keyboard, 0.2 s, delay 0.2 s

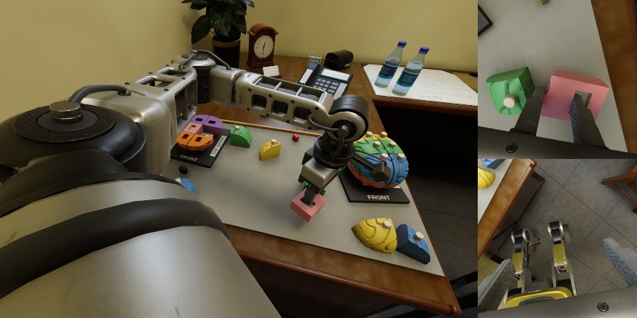R 307 128 -64, 0 100 0, 58 0 -81, 110. L 175 393 277, 0 100 0, -75 0 -67, 32. Base. Head 54 45. Camera 1231, 0 71 71, 100 0 0

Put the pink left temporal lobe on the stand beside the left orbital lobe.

L> a36 r16 w36 e9 x31
